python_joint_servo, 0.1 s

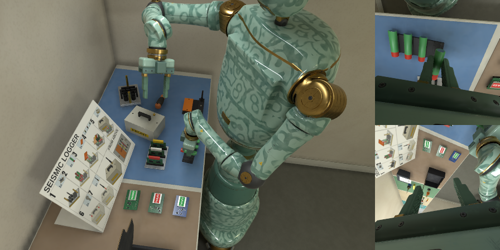R joints 79 46 -68 126 109 -90 12, 395 -86 407, 24 46 -85, -96 1 -26, 63. L joints 29 7 -74 97 67 -115 75, 269 -34 77, 1 -5 -100, 63 78 -3, 17. Torso joints 517. Base. Camera 596 579 1040, -29 -59 -75, -92 40 5
right.servo_j([1.370, 0.803, -1.180, 2.203, 1.895, -1.572, 0.207])
right.gripper.move(0.063)
left.servo_j([0.512, 0.128, -1.297, 1.687, 1.171, -2.007, 1.309])
left.gripper.move(0.017)
torso.move(0.517)
base.move(0.000, 0.000, 0.000)

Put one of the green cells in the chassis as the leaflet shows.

right.servo_j([1.429, 0.690, -1.210, 2.157, 1.889, -1.597, 0.290])
right.gripper.move(0.038)
left.servo_j([0.561, 0.243, -1.226, 1.885, 1.253, -1.973, 1.154])
left.gripper.move(0.011)
